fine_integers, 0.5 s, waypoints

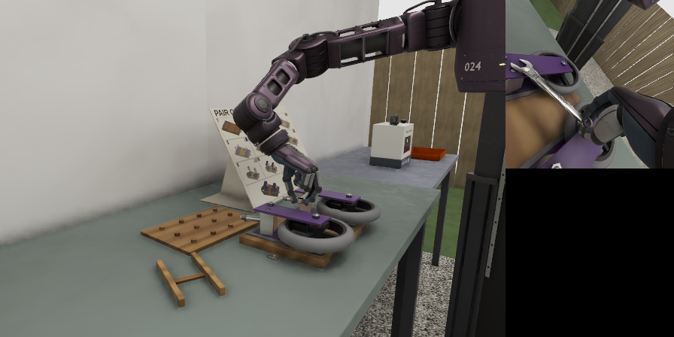R 452 -138 97, -2 2 -100, -79 61 3, 13, tips 11 26 104, 19 51 105, 4 51 105, -9 36 47, -18 35 42. Base. Camera 836 448 307, -41 -89 -21, -91 42 1
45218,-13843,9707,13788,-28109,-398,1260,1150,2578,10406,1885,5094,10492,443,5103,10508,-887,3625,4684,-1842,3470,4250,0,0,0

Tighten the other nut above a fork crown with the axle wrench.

48551,-17107,9713,10685,-29449,-452,56,1332,4253,9822,1779,4224,10178,440,4353,10196,-906,3648,4674,-1809,3471,4247,14,10,-1
